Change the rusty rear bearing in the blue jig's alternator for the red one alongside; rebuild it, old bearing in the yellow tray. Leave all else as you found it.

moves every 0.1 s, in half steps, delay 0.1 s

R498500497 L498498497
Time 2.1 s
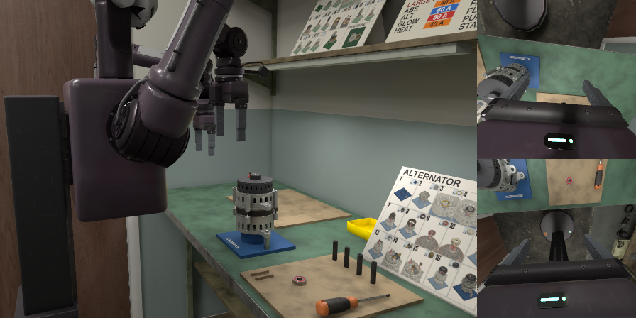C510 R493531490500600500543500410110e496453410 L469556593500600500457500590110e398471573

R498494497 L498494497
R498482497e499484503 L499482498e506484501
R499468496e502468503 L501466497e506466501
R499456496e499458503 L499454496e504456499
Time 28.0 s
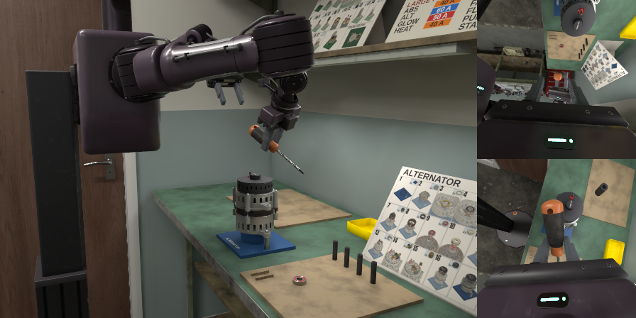C510 R518540527478585548575483564028e516485420 L494513562527575439592500540050e406478632

R435462579513526525500
R443468569510522522500e515506536
R452474557509518520500e511502534 L498498497
R464480542507514514500e511510524
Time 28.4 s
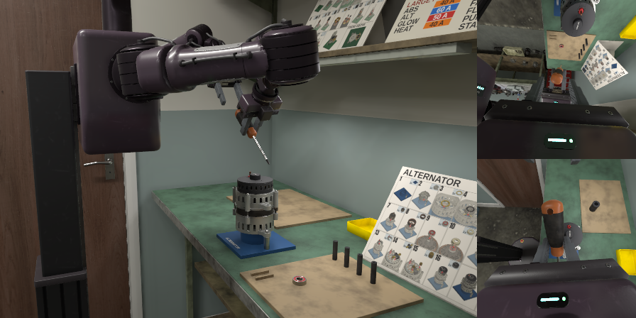C510 R506533542473577558587493549028e520487428 L494513562527575439592500540050e406478632

R473486528505510511500e508508519
R487492514
hold
hold
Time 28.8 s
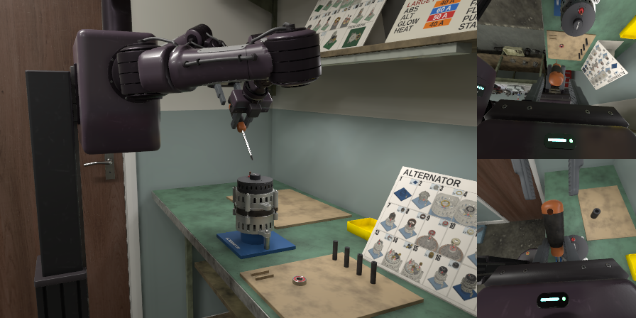C510 R499529551471571564591500541029e521488432 L494513562527575439592500540050e406478632

hold
R498500497
hold
R497500495 L498498497
R498500494
hold
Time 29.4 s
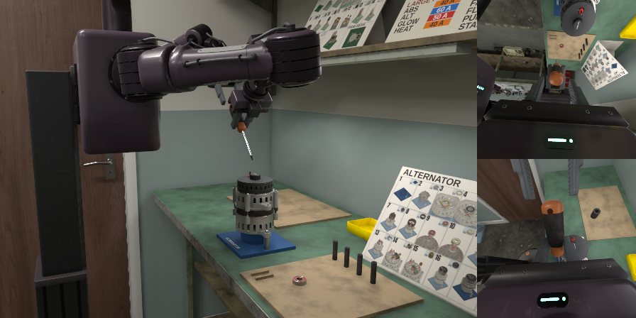C510 R499530551471571564591500541029e521488431 L494512562527574439591500540050e406478632

hold
L498500497
hold
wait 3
L500504493
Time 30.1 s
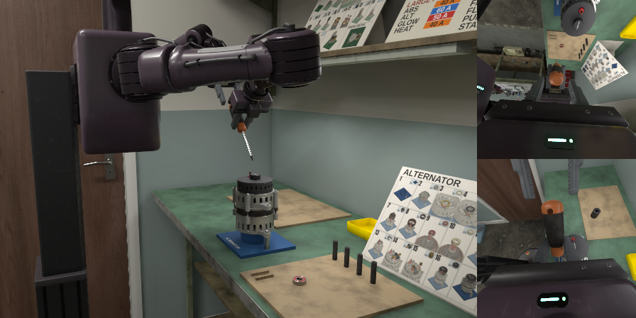C510 R499530551471571564591500541029e521488431 L494513561527575439592500540050e406478632

L502512489
L503520483497500499500
L505524479
L508530477
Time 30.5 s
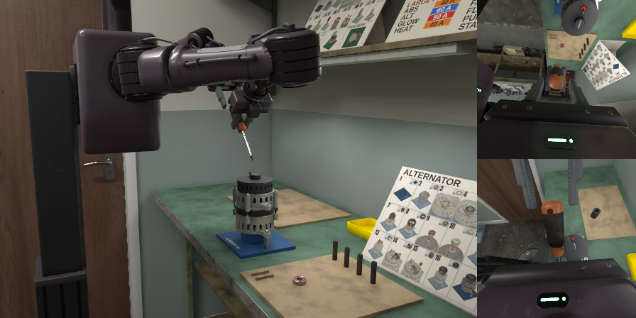C510 R499530551471571564591500541029e521488431 L495515559527574438592500540050e407479632

L509532474
L507526475
L506520477
L504512485
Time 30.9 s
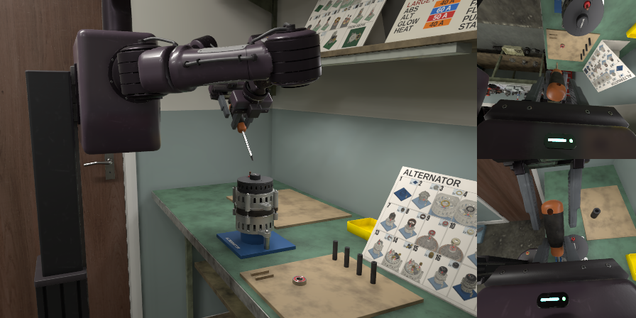C510 R499530551471571564591500541029e521488431 L498522554527574438592500540050e410480633

L502508492
hold
L498500497
L496498498500500500460
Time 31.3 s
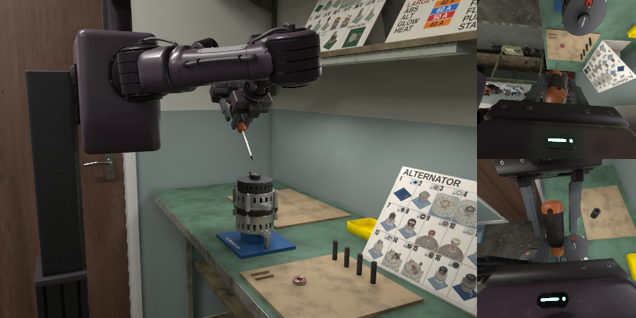C510 R499530551471571564591500541029e521488431 L498524553527574438591500540050e412481632

L496498498500500500460
L499498498500500500460
hold
L498500497500500500460
L499500498500500500490
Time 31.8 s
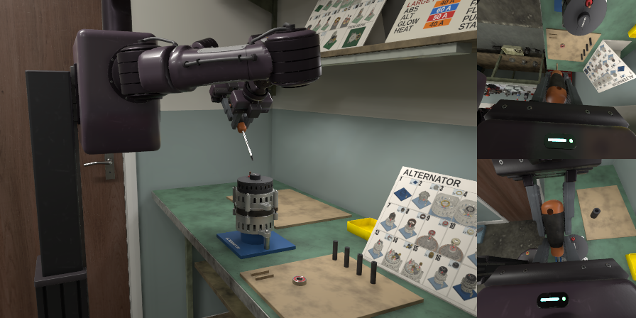C510 R499530551471571564591500541029e521488431 L498524553527574438592500540033e412481632

L497498499500500500490
L497498499500500500490
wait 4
R498498497502500499521
hold
hold
L498498497500500500500
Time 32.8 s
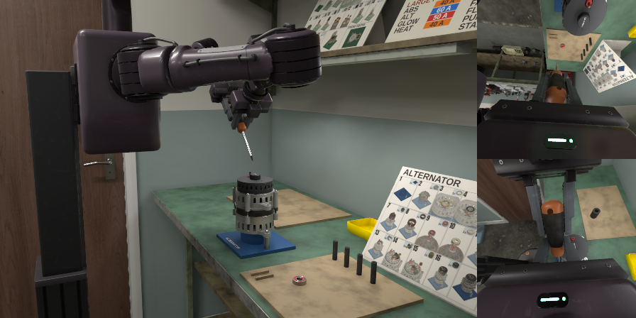C510 R499530551471571564591500541029e521488431 L498524553527574438592500540033e412481632

L498498497
R499500498
hold
hold
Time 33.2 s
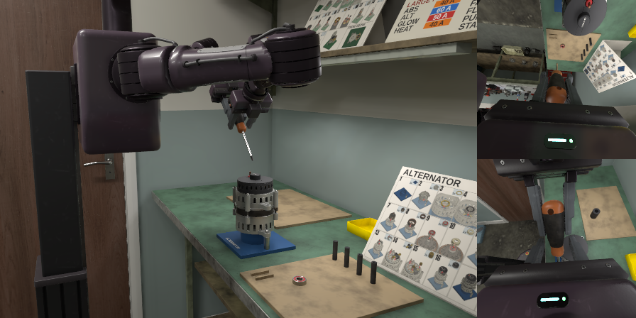C510 R499530551472571565591500541050e521488431 L498524553527574438592500540033e412481632

R500492493
R503482483
R510474469
R519472453
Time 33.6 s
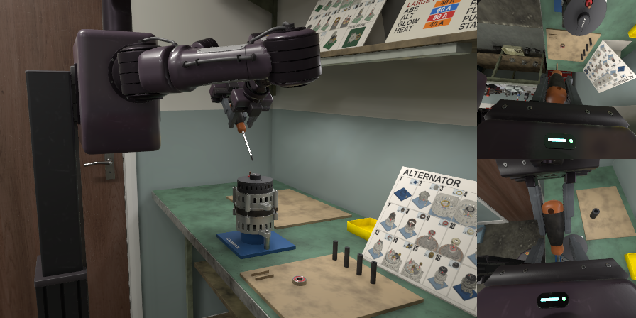C510 R500528550472571565591499541050e521488429 L498524553527574438592500540033e412481632

R530472438 L498498497502506496500
R537474423 L497494499508514490500
R543484414 L498492501513526484500
R547502409 L497494502518540477500
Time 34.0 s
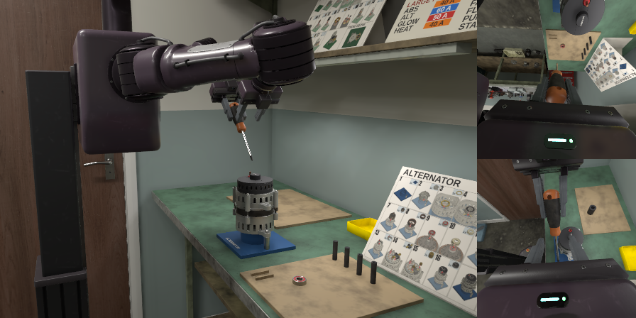C510 R506522537472571565591499541050e515487418 L498524553526574438593496535033e413480632

R550516410 L495496506524554469500e519470489
R551524411 L494494509532568461500
R551528411 L495494511534576457500
R550530410 L495500511533580456500
